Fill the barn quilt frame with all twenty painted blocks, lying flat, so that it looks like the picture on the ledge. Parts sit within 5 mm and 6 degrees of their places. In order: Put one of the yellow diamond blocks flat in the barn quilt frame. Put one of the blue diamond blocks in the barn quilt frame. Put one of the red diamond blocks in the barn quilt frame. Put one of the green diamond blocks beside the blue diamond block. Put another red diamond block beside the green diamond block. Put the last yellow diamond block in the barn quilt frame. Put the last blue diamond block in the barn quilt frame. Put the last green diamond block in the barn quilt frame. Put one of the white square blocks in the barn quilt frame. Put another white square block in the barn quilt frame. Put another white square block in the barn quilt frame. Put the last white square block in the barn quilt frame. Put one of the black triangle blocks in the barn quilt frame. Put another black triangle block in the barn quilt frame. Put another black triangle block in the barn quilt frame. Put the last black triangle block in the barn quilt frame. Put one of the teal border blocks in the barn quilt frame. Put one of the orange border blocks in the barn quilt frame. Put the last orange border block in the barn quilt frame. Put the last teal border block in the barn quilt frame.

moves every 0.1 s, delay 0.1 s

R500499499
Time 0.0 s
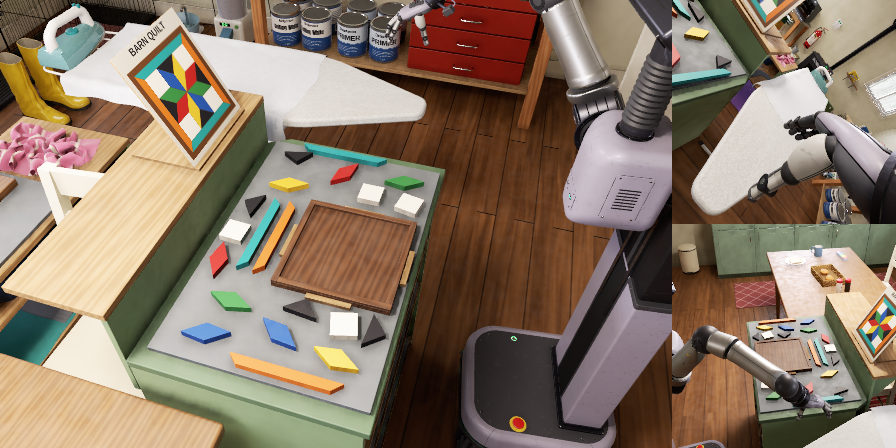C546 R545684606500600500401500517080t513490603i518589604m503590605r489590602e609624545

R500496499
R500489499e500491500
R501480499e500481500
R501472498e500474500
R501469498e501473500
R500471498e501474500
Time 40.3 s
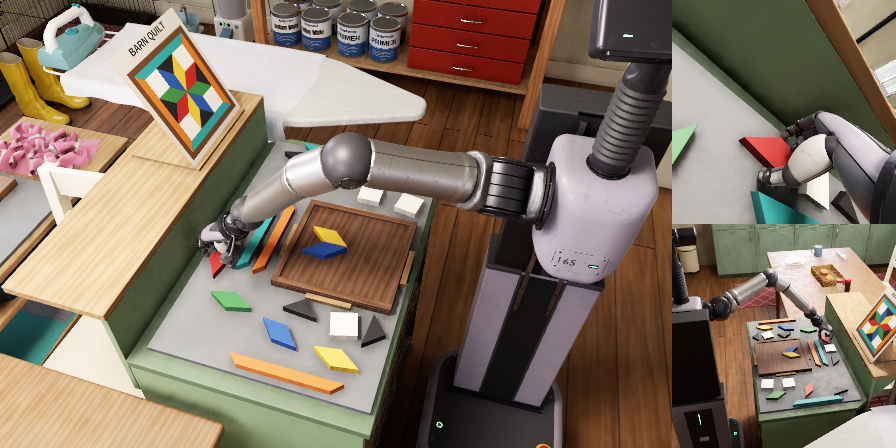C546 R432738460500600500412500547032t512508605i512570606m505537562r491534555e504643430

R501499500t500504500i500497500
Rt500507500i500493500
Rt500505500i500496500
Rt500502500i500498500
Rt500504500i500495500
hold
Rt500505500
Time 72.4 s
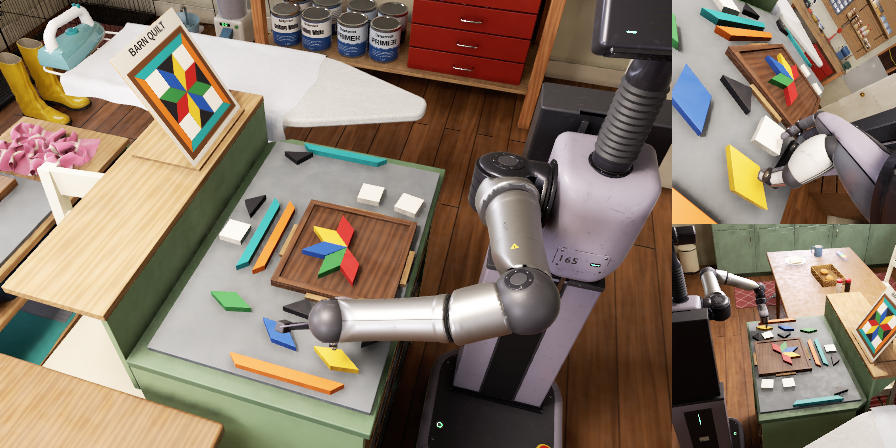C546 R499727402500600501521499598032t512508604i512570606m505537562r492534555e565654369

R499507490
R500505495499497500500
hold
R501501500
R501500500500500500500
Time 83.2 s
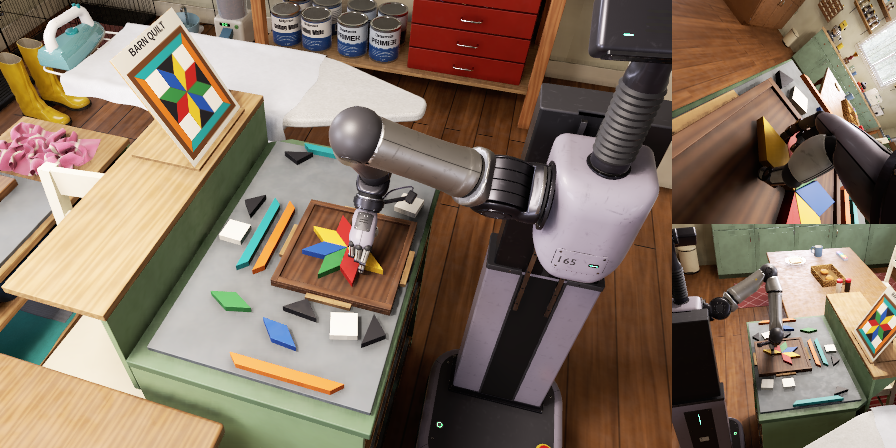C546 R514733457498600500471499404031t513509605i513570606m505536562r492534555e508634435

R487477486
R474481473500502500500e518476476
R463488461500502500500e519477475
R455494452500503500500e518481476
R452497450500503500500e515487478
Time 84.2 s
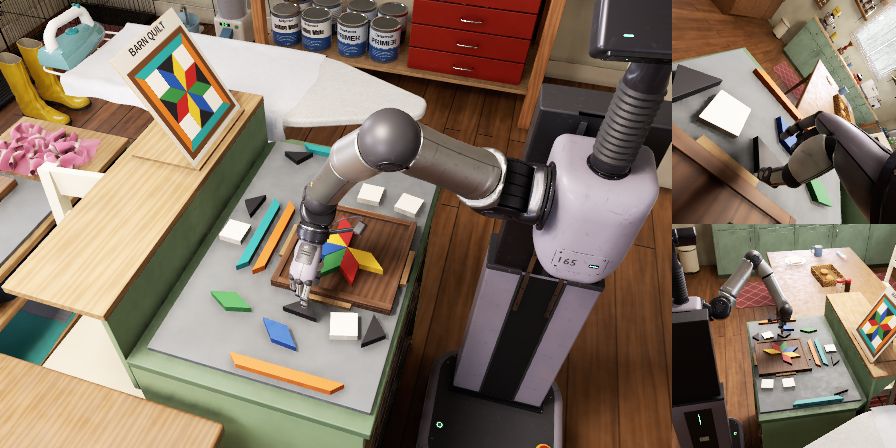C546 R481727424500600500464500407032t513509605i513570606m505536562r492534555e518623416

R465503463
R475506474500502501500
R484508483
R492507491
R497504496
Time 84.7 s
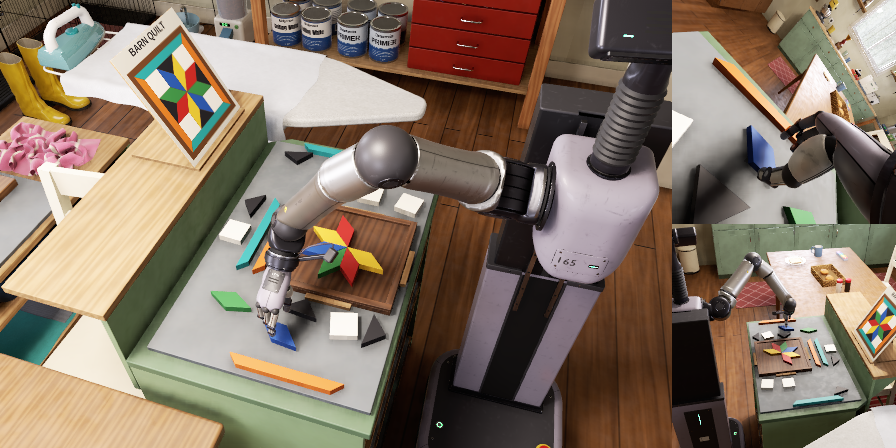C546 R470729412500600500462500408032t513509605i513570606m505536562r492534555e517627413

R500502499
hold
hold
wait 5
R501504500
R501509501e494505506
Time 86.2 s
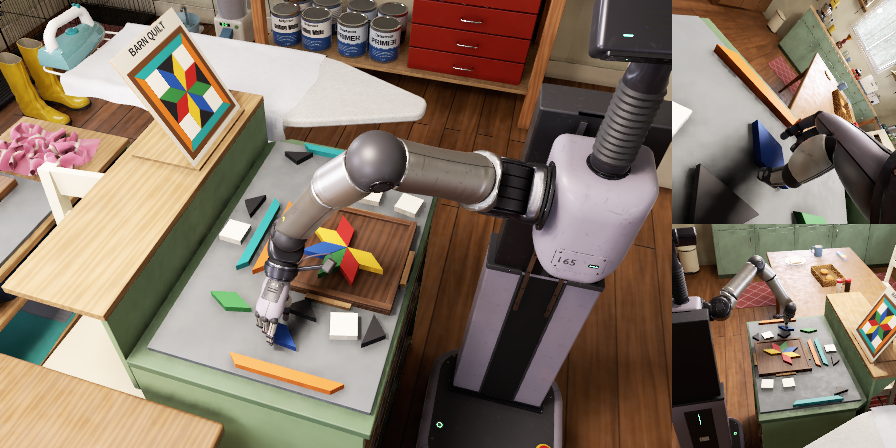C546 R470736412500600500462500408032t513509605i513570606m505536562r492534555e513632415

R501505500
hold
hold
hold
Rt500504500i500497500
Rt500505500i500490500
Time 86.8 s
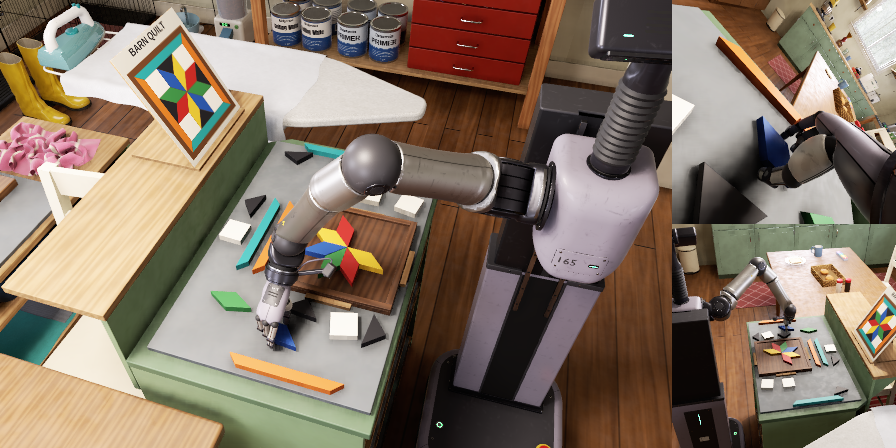C546 R470738412500600500461500408031t513509605i513569606m505536562r492534555e512633416

hold
Rt500504500i500495500
Rt499500500i500498500
Rt500505499i501493498
Rt500511498i501487497m500500498r500500497
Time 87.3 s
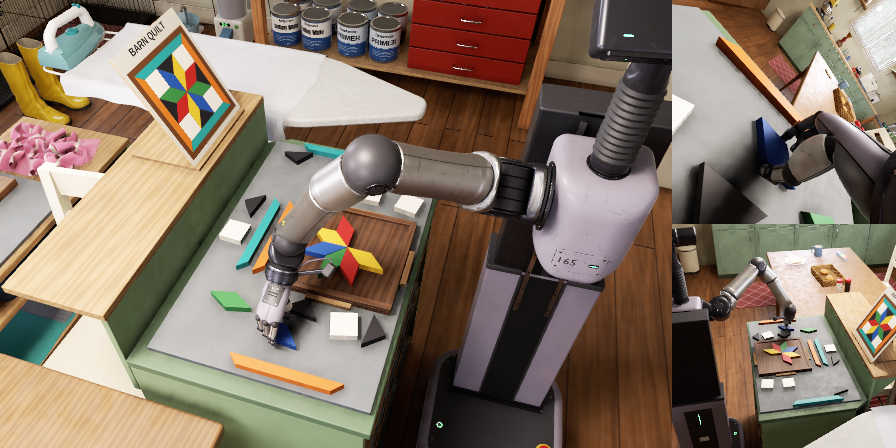C546 R470738412500600500461500408024t513513605i513561606m505536562r492534555e512633416

Rt501517497i502483495m500500497
R501498499i501485496
R501493499i502484496m500500497r500500498
R501485500r500500498
R503475502500499500500m500500497r500500498
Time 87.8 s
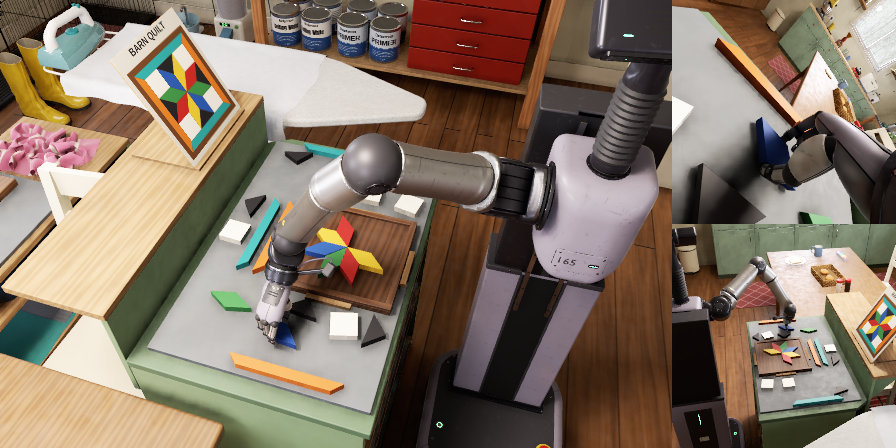C546 R470736412500600500461500408022t513513604i513559605m506537558r492534552e513632415

R507469506500497500500
R519474520500490500500t502517497i502485496m500500497r500500498
R533482535500483500500
R543491547500478499500e497494517
R547496552500477499500t501517497m500501498r500501498
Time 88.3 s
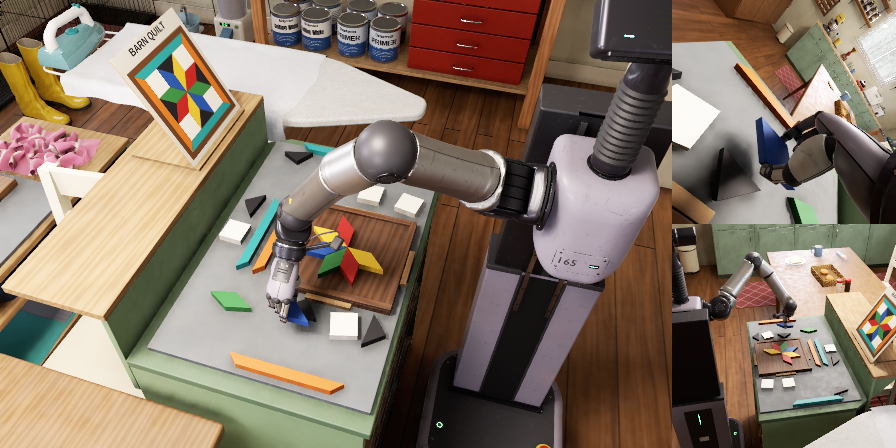C546 R479727422499600500477500403022t513513604i513559605m506537554r492534549e517625416

R548499553500476499500
R548500553500476500500
R548500552500475500500
R548500552500475500500r500501499
R548500552500475499500e488512520
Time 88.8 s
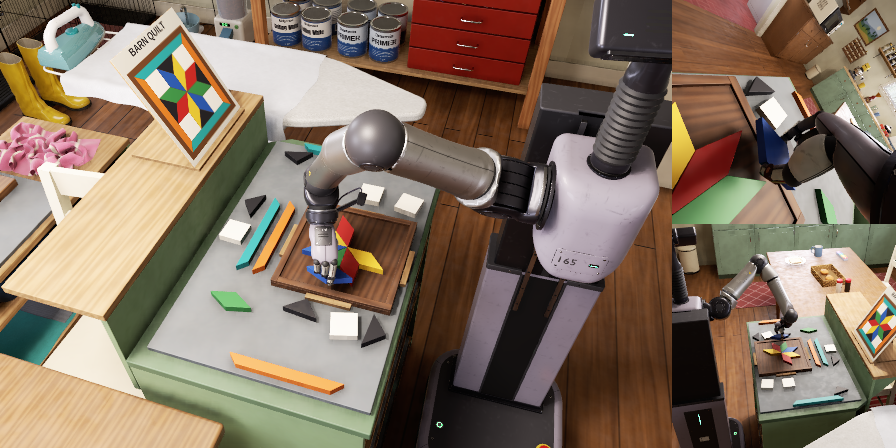C546 R499727445499600500512500401022t513513604i513559605m506538553r492535547e513628424

R548500552500476499500
R543500547501479499500
R537500540501482500500
R528501530501486500500
R520502521500489500500
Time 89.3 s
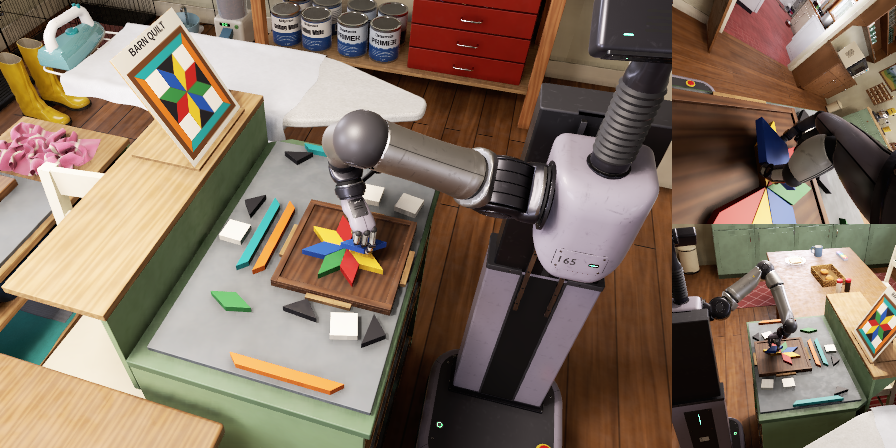C546 R516727464499600500541500409022t513513604i513559605m506538553r492536547e508633431

R513502513500493499500
R507502507
hold
R502500500501499500500
hold
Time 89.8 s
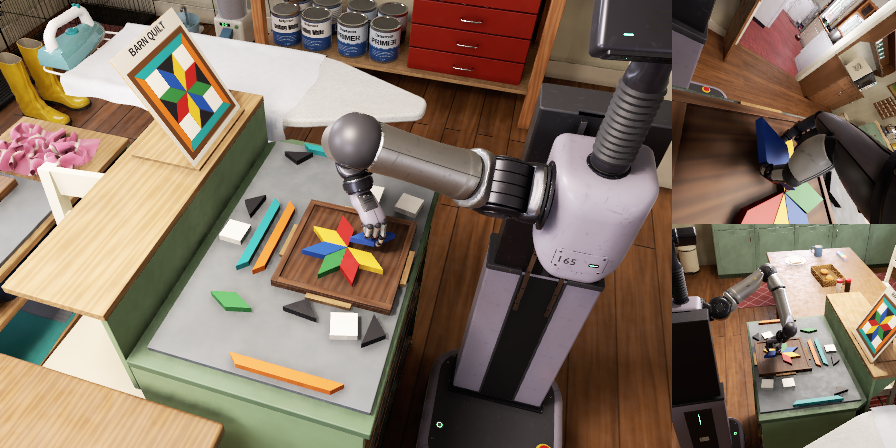C546 R519728468500600500547500412022t513513604i513559605m506538553r492536547e507635433

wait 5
R500500499
hold
hold
hold
R501503498500501500500
R501507498
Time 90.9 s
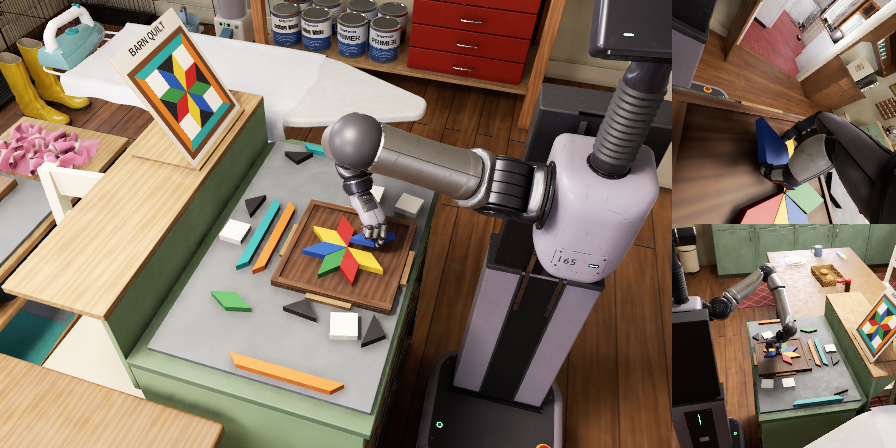C546 R519728468500600500547500412022t513513604i513559605m506538553r492536547e507635433

R501511498
R500513498
R500512498
R500510499
R500506499
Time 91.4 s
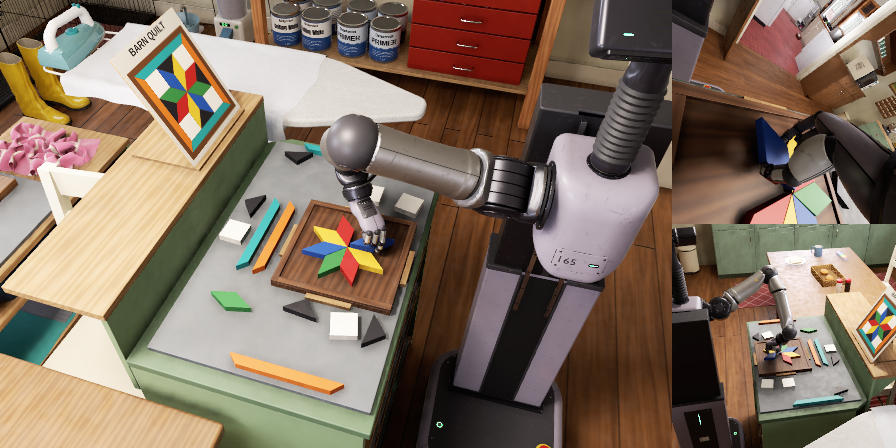C546 R519733467500600500546500411022t513513604i513559605m506538553r492536547e506638435

R499503498
R498501497500500501500
R498500498
R498500498
hold
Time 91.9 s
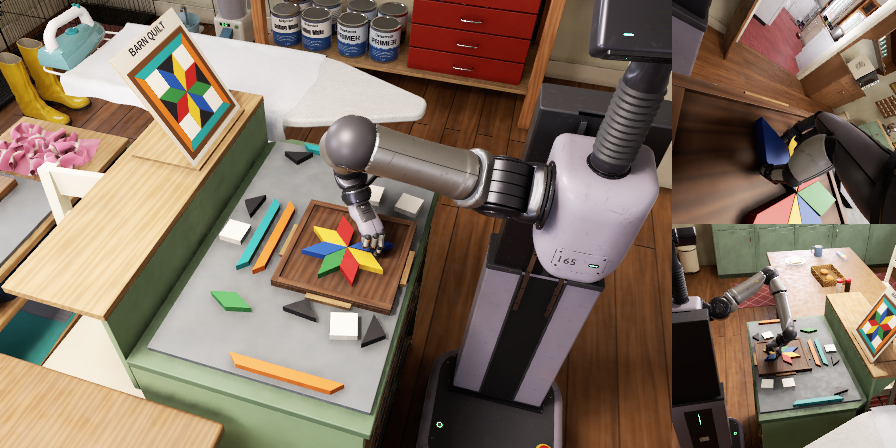C546 R518735467500600500546500411022t513513604i513559605m506538553r492536547e506638435

hold
hold
Rt502513498i501489498
Rt500504500i500496500
Rt500499500i500501500
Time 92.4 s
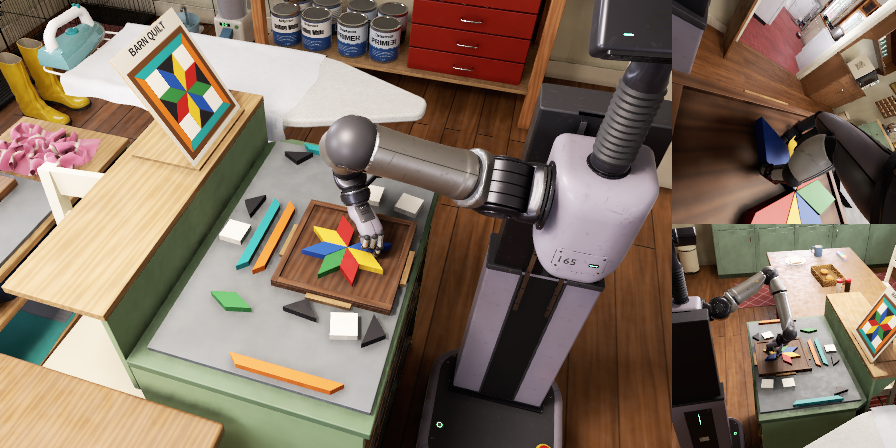C546 R517735467499600500546500411023t513513604i513560605m506538553r492536547e506638435

Rt499498500i500502500
Rt500497500i501503500
Rt500496500i500504500
Rt500496500i500506500m500499504r500499504
Rt500499500m500498506
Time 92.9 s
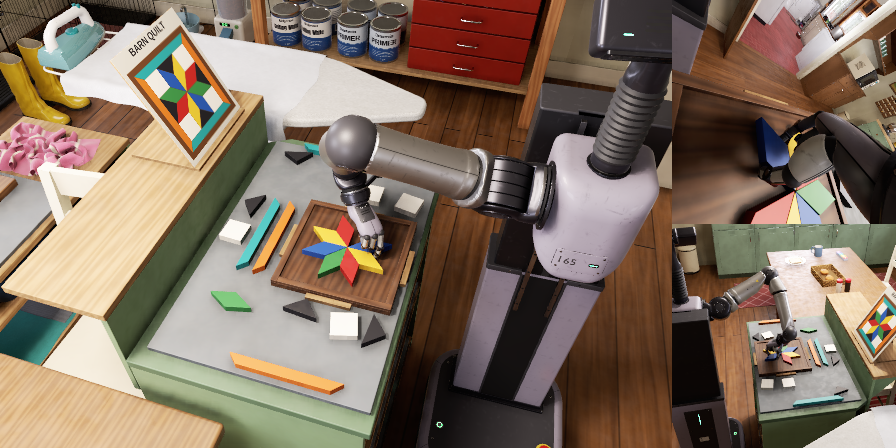C546 R517735467499600500546500411030t513509605i513565606m506537554r492536547e506638435

Ri500504500m500499507r500500505
Rm500500505r500499505
Rm500501504
Rr500499503
hold
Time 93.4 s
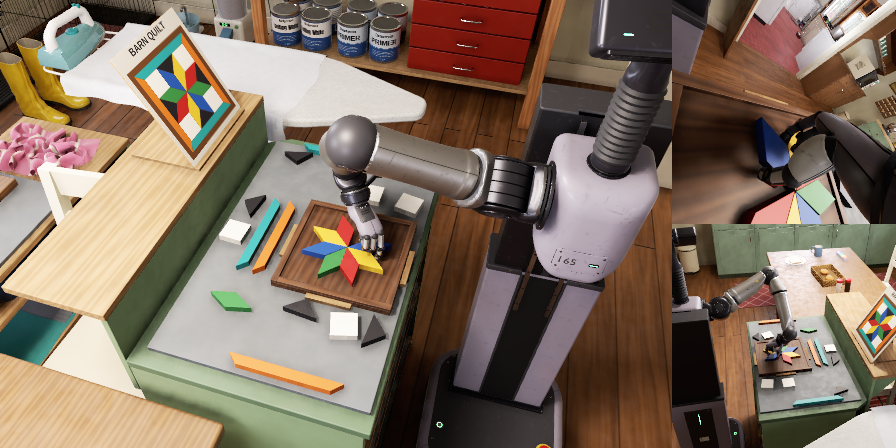C546 R517735467499600500546500411031t513509605i513569606m506537562r492534555e506638435

hold
R501494500t500499500i500502500
R500487499e504492497
R495480496500501500500i500501500
R486477492500503500500
R470481485500507500500
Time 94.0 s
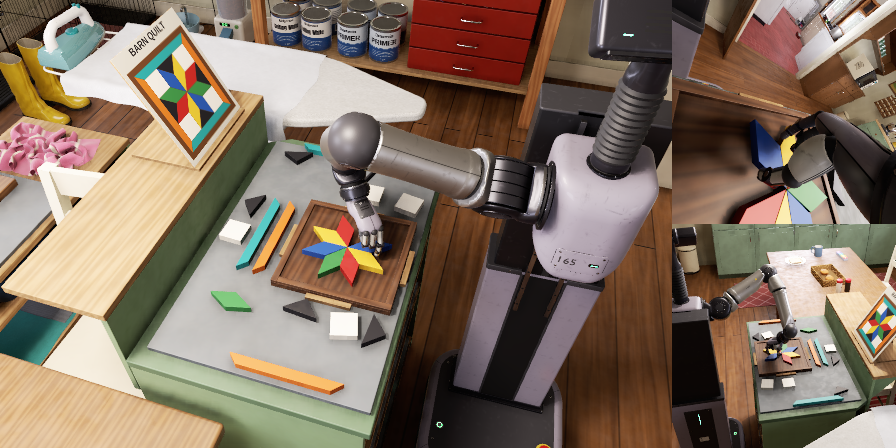C546 R516729466499600500545500411033t513508605i513571606m506537562r492534555e508635432

R455488479500510500500
R445494474500512500500
R442497472500512500500
R441499472500512500500e499502500
R441499472499512500500
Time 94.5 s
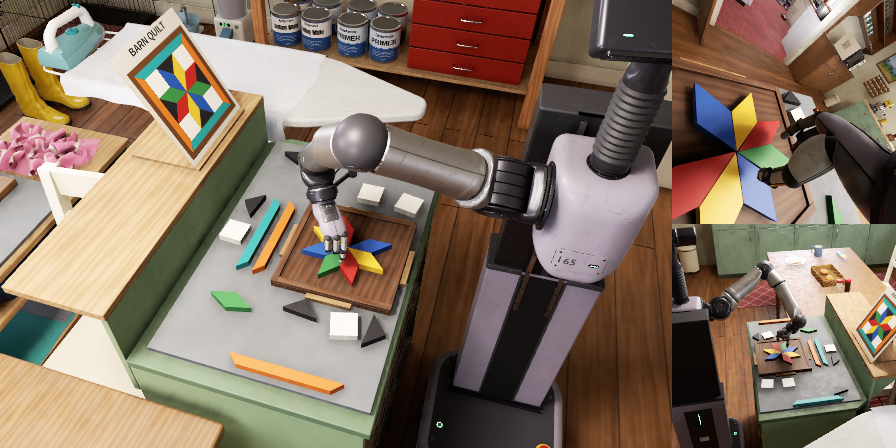C546 R493726455500600500530500405033t513508605i513571606m506537562r492534555e509633428

R441499472499513501500
R442499472500513501500
R442499472500513501500
R441499472500513501500
R441500473500513501500
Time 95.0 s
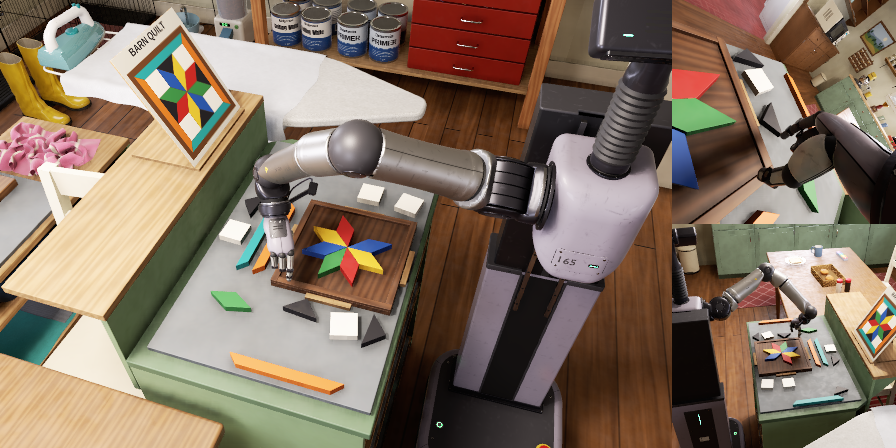C546 R468726443500600500512500401033t513508605i513571606m506537562r492534555e507637429

R442500474500513501500
R449501476500511501500e491522510
R457502479500510501500e491521513
R469504485500507501500e493519511
R479506491500505501500
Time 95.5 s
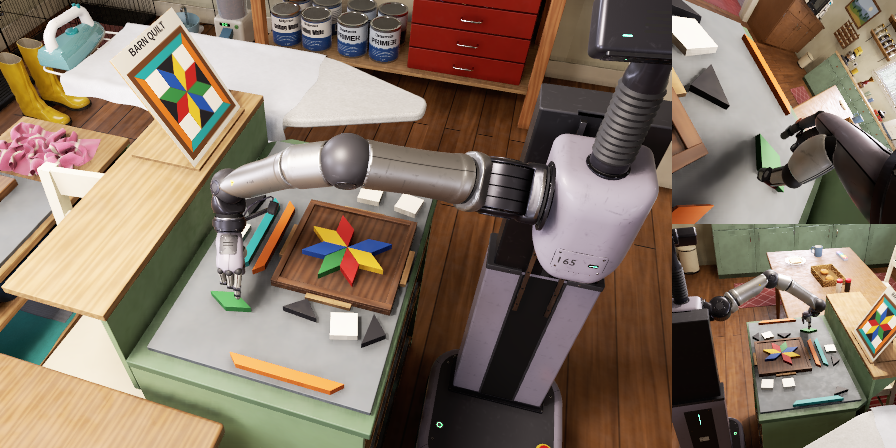C546 R446727433501600500496500400033t513508605i513571606m506537562r492534555e503646433

R488506496
R494504498
hold
hold
hold
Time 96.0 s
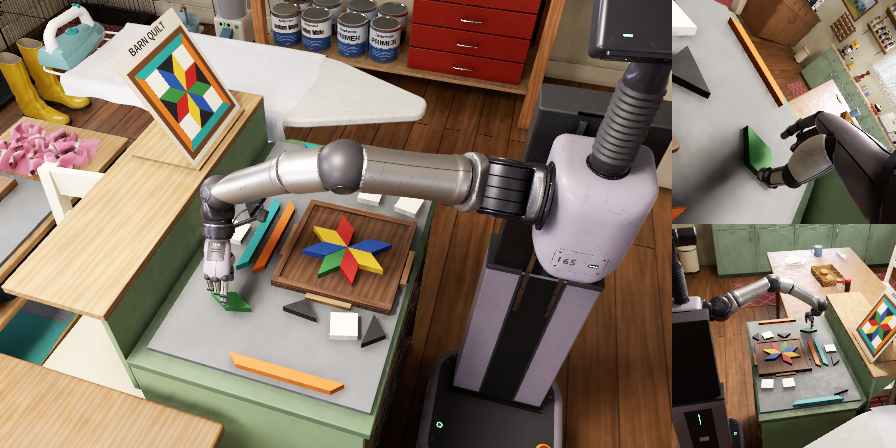C546 R443729432500600500494500400033t513508605i513571606m506537562r492534555e502649434

R501505499
R501510499500501500500
R501515500
R502516500
R502515500
R502512500
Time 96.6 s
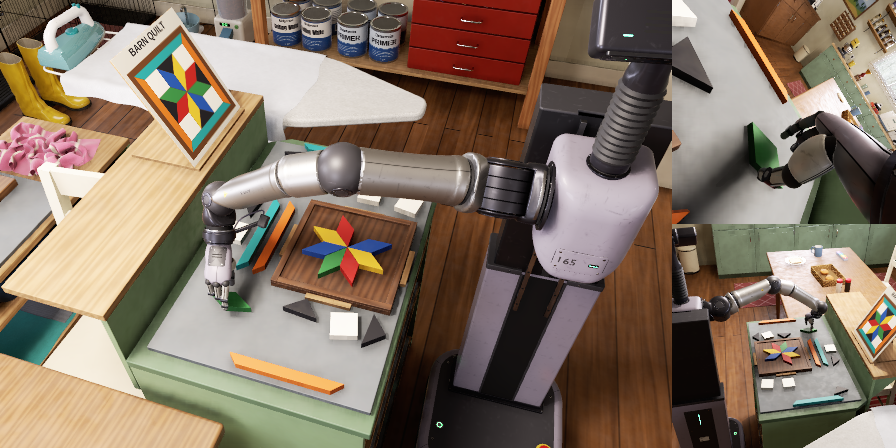C546 R443734432500600500493500400033t513508605i513571606m506537562r492534555e502653435

R501508500
R501505499
hold
hold
hold
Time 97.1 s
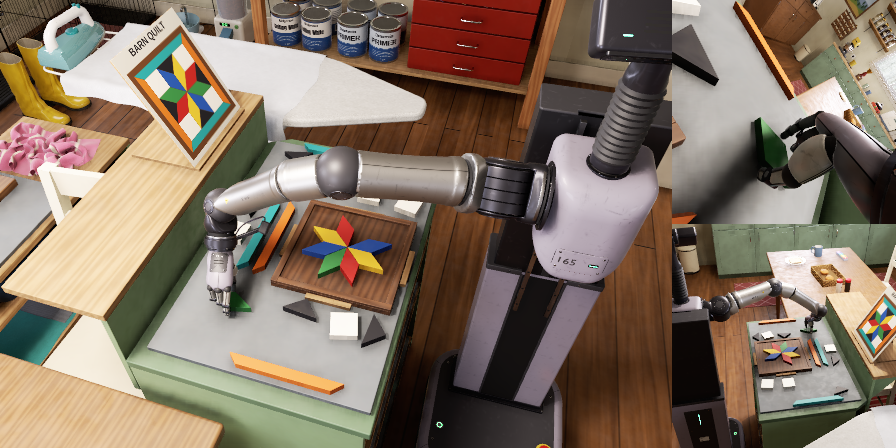C546 R443737432500600500493500400033t513508605i513571606m506537562r492534555e501655436

Rt500504500i500496500
Rt500507500i500492500
Rt500505500i500496500
Ri500498500
Rt500504500i500495500
hold
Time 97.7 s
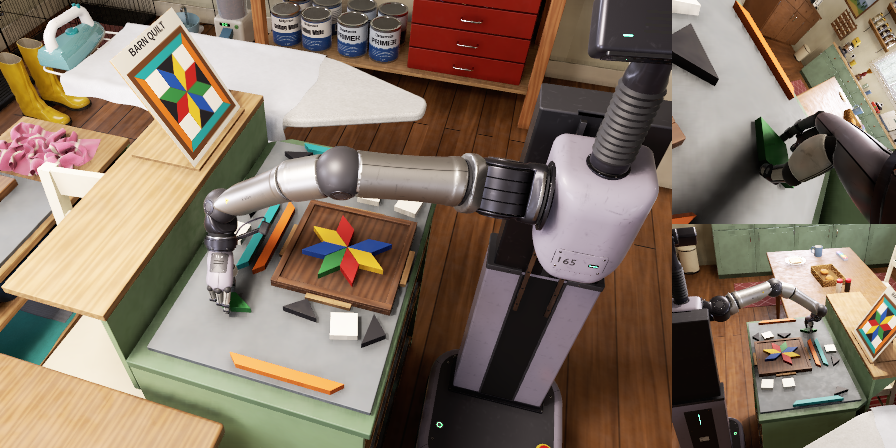C546 R443737432500600500493500400025t513513605i513565606m506537562r492534555e501655436

Rt500504500
Rt500505499i500495499
Rt500511498i501489497m500500497r500500498
Rt501516497i502484496
R501498500t501516497r500500498
R501493500t501517497i502484497m500500497r500500498
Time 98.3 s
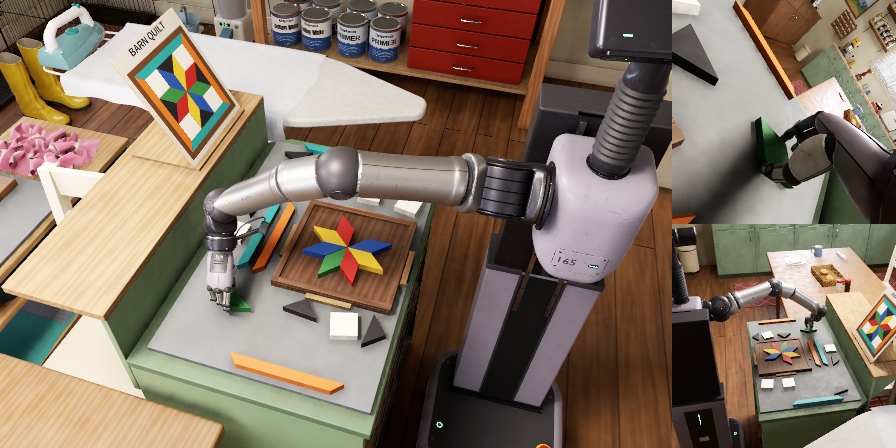C546 R443737432500600500493500400021t513515605i513561605m506537559r492534553e501655436

R502486500r500500498
R503476500500499500500m500500497r500500498
R507470502501497500500
R520473510502490500500m500500497r500500498
R535480520504482500500e507476492
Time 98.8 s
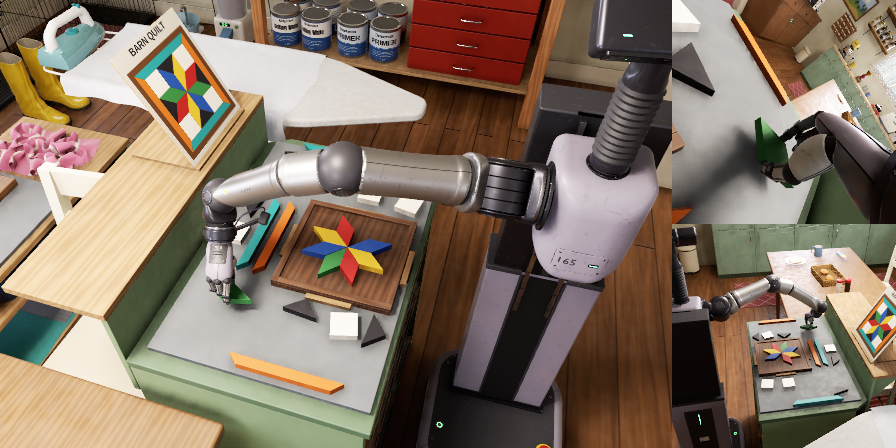C546 R445729433500600501497501400021t513516605i513562606m506537556r492534551e503648433

R547489528505476500500
R551494531505474501500m500501498r500501498
R553498531505473501500
R554499531505472501500
R555499532506472501500
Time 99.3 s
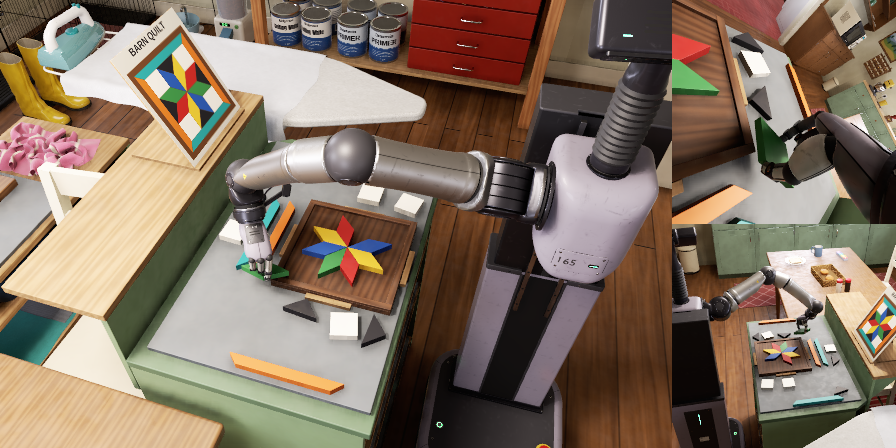C546 R466726446496600507534508406021t513516605i513562606m506538553r492535548e506639428

R555499532506472502500r500501499e508486489
R555500532506472502500e508486490
R555500532505471502500
R555500532505471503500
R555500532504471503500
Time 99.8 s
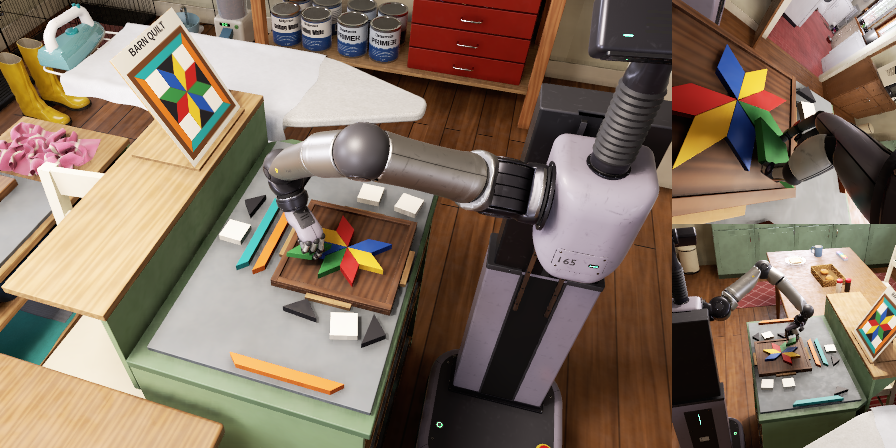C546 R488726460487599512568517429021t513516605i513562606m506538553r492536547e510633424

R555500532504472504500
R554500532504473504500e506489500
R548500530504475504500
R541500525503479503500
R532499519502483502500t502515496i501485496
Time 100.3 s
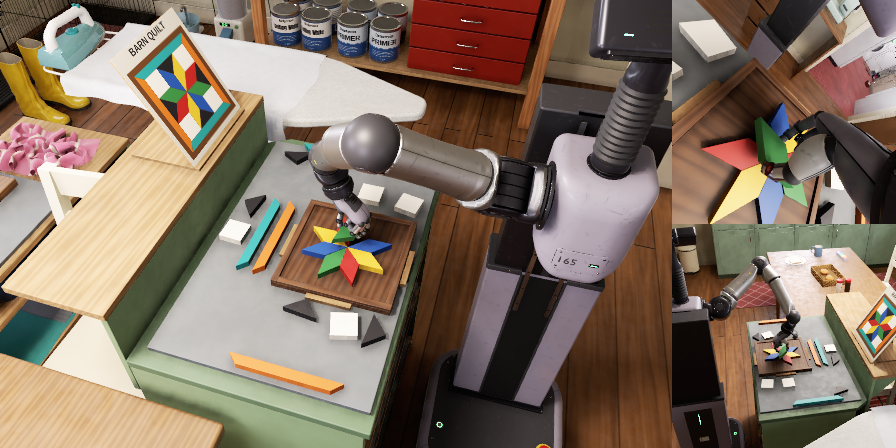C546 R509726474477597510588525460021t513516605i513562606m506538553r492536547e512628423

R523499513501488501500
R515499508501492501500
R509500504
R505500502t501516497
hold
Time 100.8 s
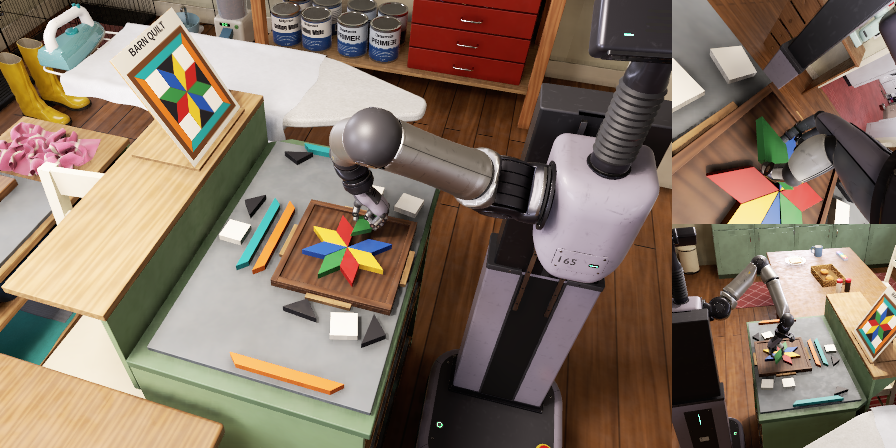C546 R515726478474596508592527471021t514515604i512561605m506538553r492536547e513627424

hold
hold
R500503499501498500500
R500507498502497500500
R500511498502497500500
R501513499502498501500
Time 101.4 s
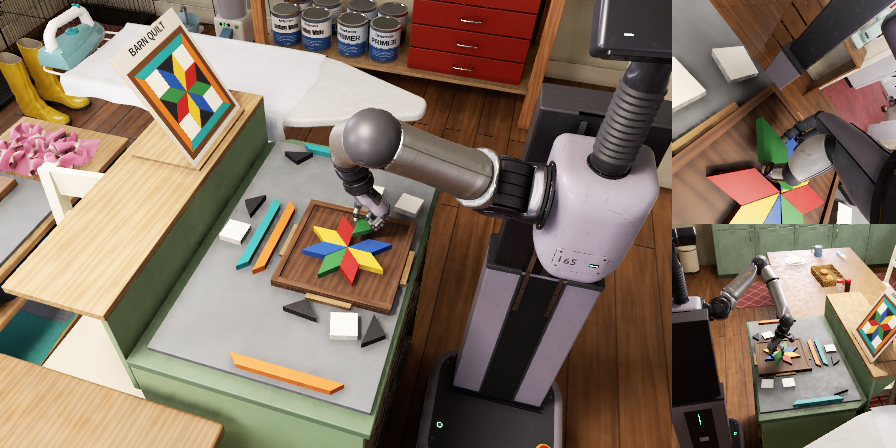C546 R515728478474596509593527474021t514515604i512561605m506538553r492536547e512628424

R501513499t500516497i503484497
R501511499
R499506498
R498503497
R498500496
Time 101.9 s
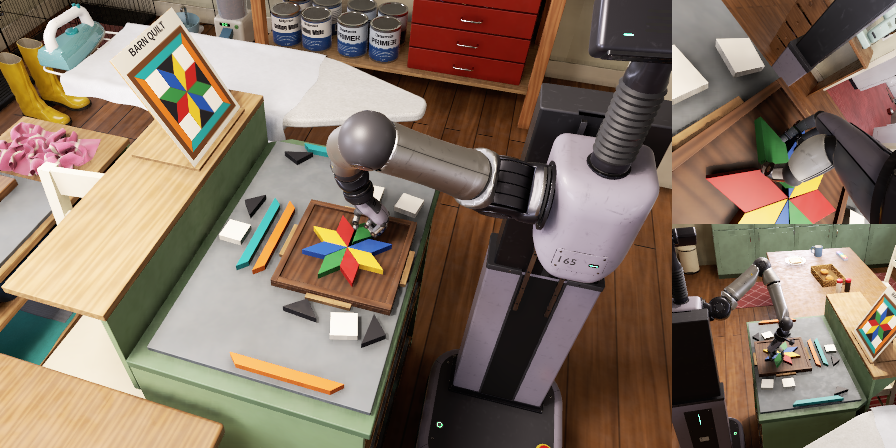C546 R515733477473596509593528475021t513516604i513561606m506538553r492536547e511630426

R498500496
hold
hold
hold
R501500499t501512498i501488497
Rt500504499i500496499
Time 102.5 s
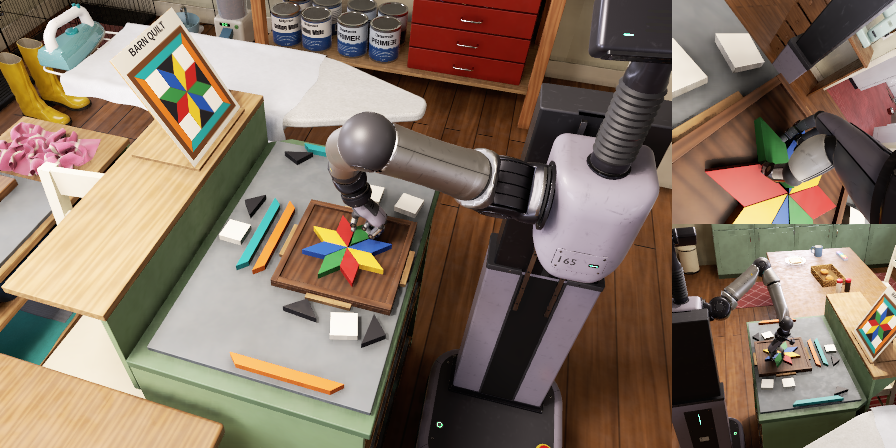C546 R514733476473596509593528475021t513516604i513561606m506538553r492536547e511630425

Rt500499500i500501500
Rt500498500i500502500
Rt500497500i500503500
Rt500496500i500504500
Rt500495500i500506500m500499504r500499504
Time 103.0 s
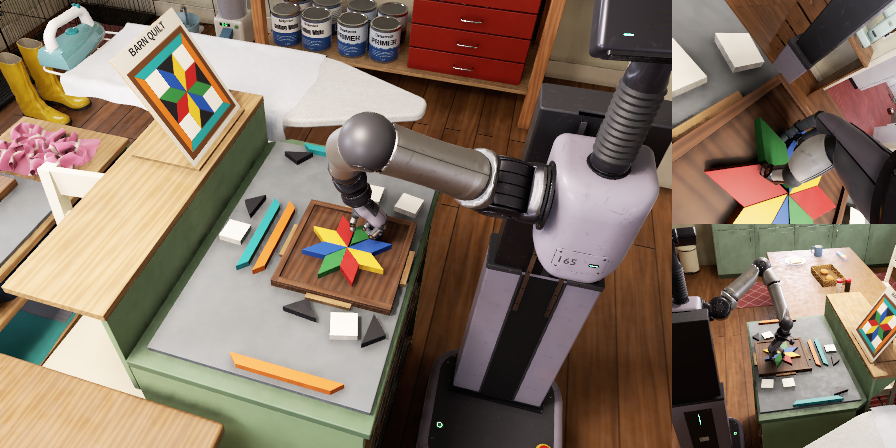C546 R514733476473596509593528475026t513512604i513564606m506538553r492536547e511630425

Rt500498500m500500505r500498505
Ri500502500m500500505r500498506
Rm500500505r500499504
Ri499500500m500499504r500500503
Rm500499504r500500502
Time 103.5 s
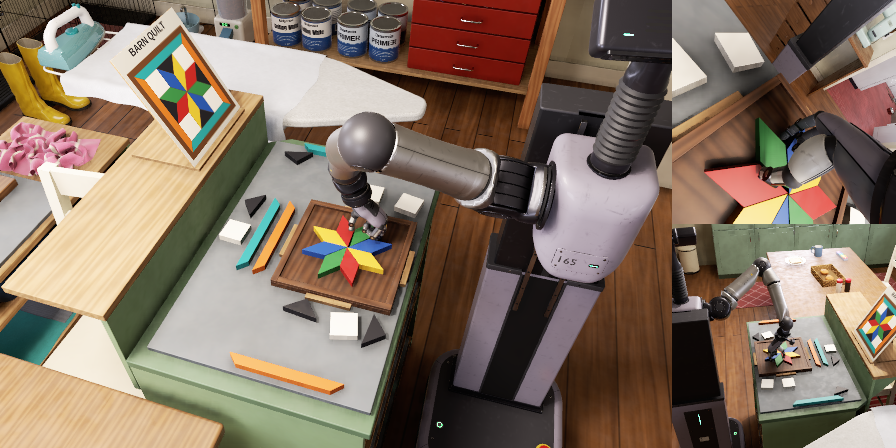C546 R514733476473596509593528475031t513510604i513569606m506537559r492534554e511630425

hold
hold
R501494500
R501489499
R501484499e507491495
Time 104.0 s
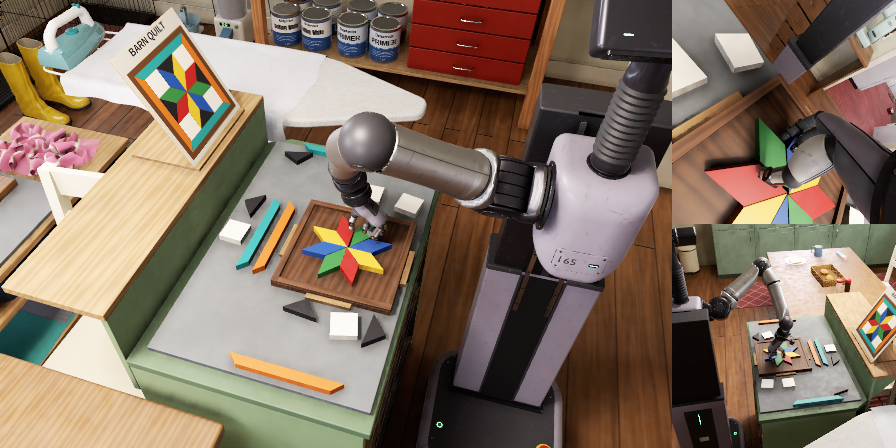C546 R514731476473596509593528475031t513510604i512569606m506536562r492534555e511629425

R501484499
R501486500
R501491500
R500495500
hold
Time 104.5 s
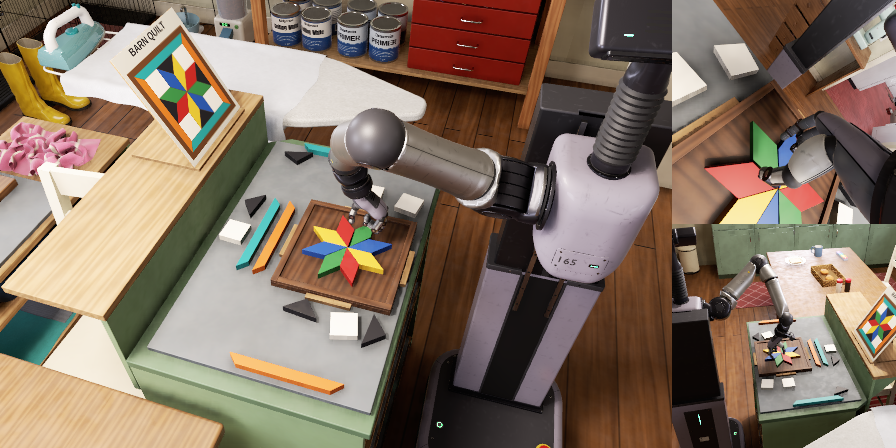C546 R514727476473596509593528475031t513510604i512569606m506536562r492534555e514627423

hold
R501499499
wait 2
Rt500498500i501503500m499500503
Rt500492501i503509501m499504519
Rt500485500i504515500m499524537
Rt500483499i505514499m500544537
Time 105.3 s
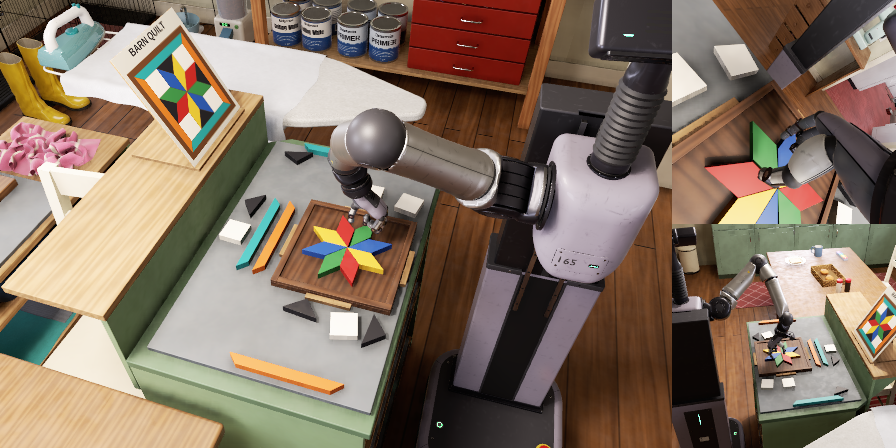C546 R514726476473596509593528475039t513505605i514576606m505537574r492534555e514627423

Rt500487498i505510498m499545523
Rm502532507
Rm501516500
hold
hold
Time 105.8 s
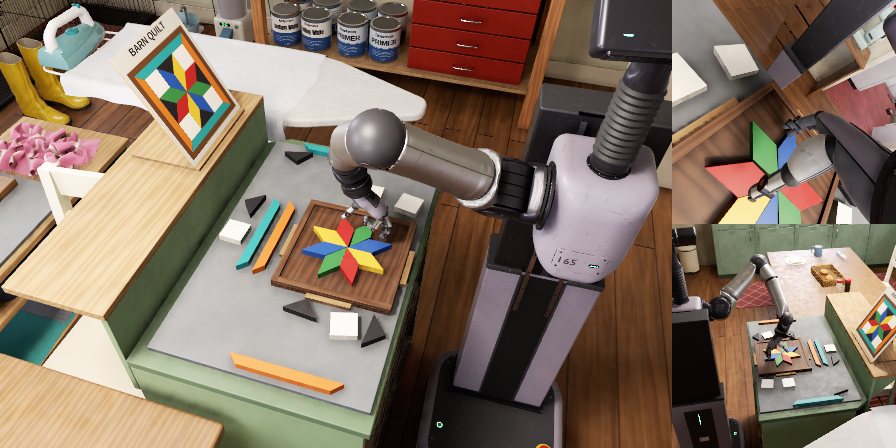C546 R514726476473596509593528475080t513489603i520589605m505588605r492534555e514627423

R506499505499501498500t500509501i500496501m500496500
R511499511499502497500i500490501m500490500
R519499519498504495500t500508501i500494500m500495500
R525499525497506494500t500504500i500496500m500495500
R532499532496508492500t500504500i500501500
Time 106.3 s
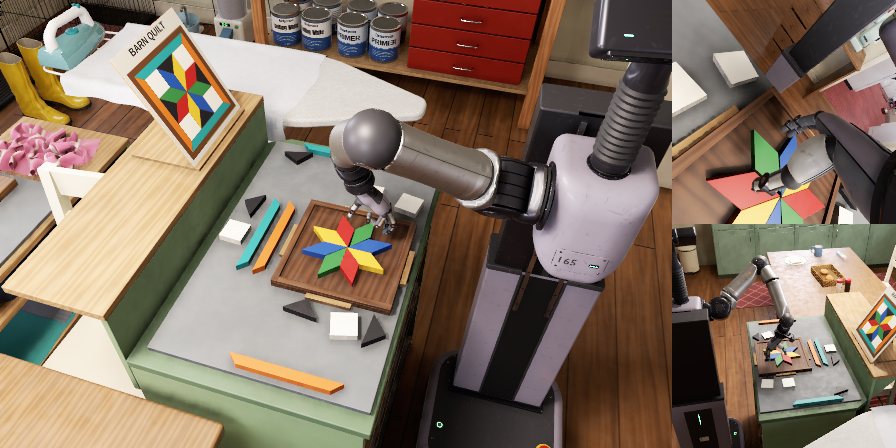C546 R518726480478597508593524472070t513498604i520580605m505582605r492534555e511629427

R537500538496509490500t500509501i500497501m500495500r500500499
R540500542496509490500t500500501i500498500m500498500r500500501
R541500542495509490500t500498500e486533543
R537501538495508491500r500500501e490533542
R532502531496507492500
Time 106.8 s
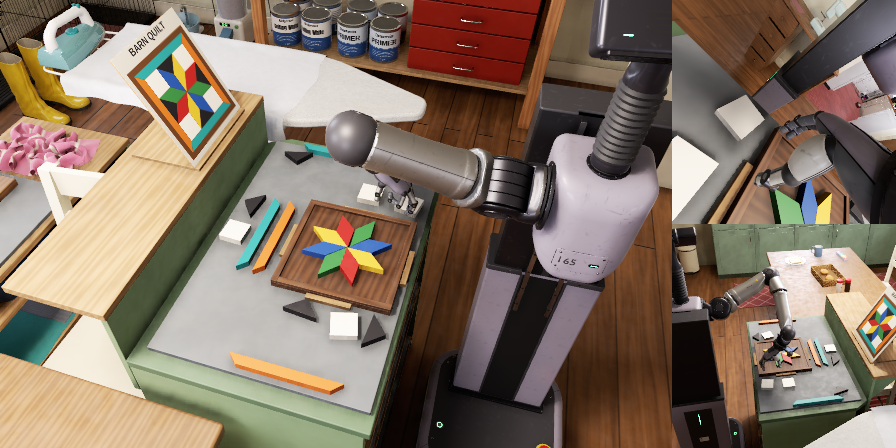C546 R534727497492600503591508458065t513501605i519578606m505579605r492534556e504642444

R523504522498505494500
R516506514499504496500
R509505507499502498500
R505504503
hold
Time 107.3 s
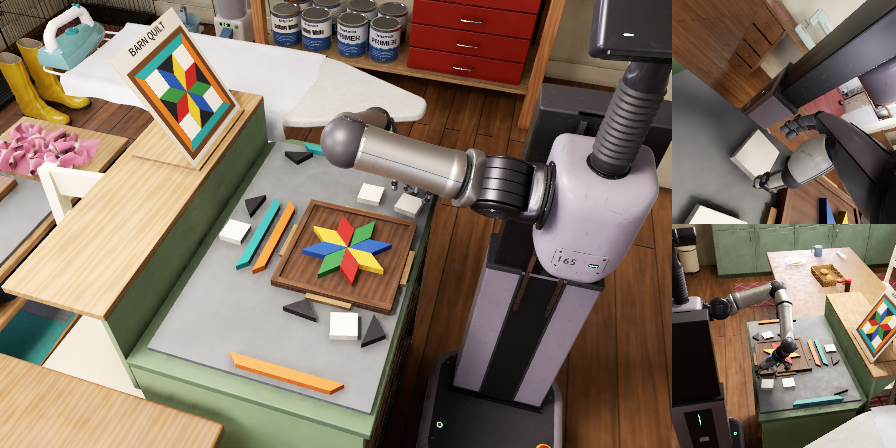C546 R543729506500600500588500452066t513500605i519578605m505579605r492534556e503651452

hold
hold
R500504500
R500509500
R500514500
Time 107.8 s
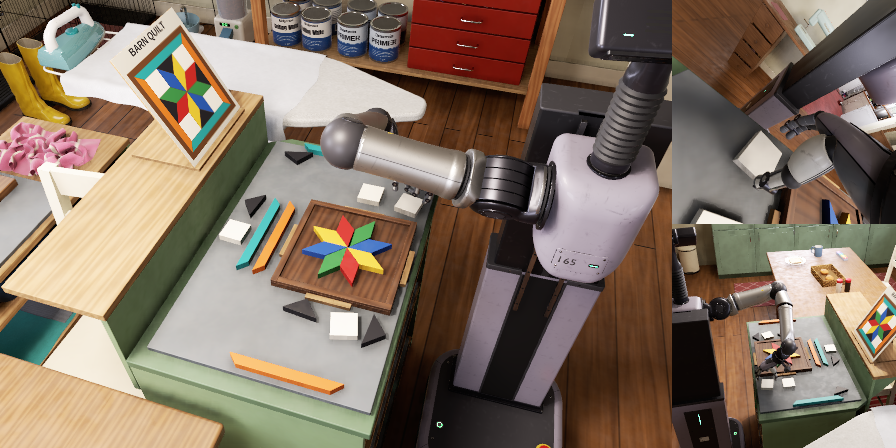C546 R543731506500600500588500452066t513500605i519578605m505579605r492534556e503652452

R501516499
R501515499
R501513499
R500509499
hold
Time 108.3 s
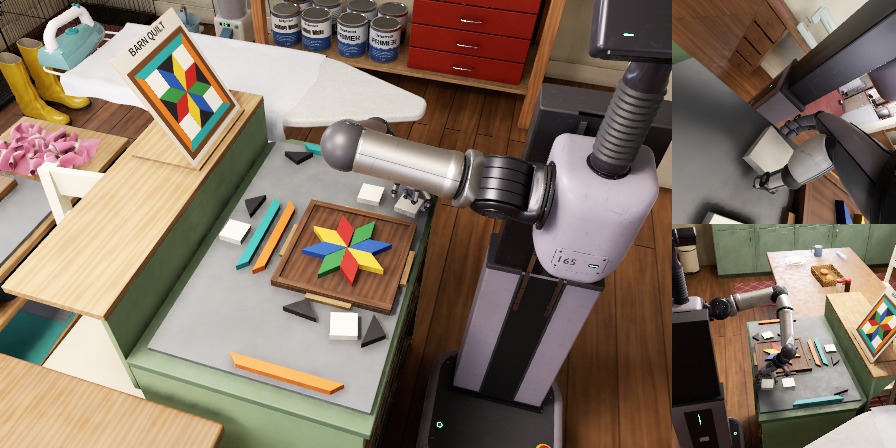C546 R543737506500600500588500452066t513500605i519578605m505579605r492534556e503655454

R501502499
hold
R501500499
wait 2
Rt500508500i500492500m500492500
Rt500502500i501500500m500499500
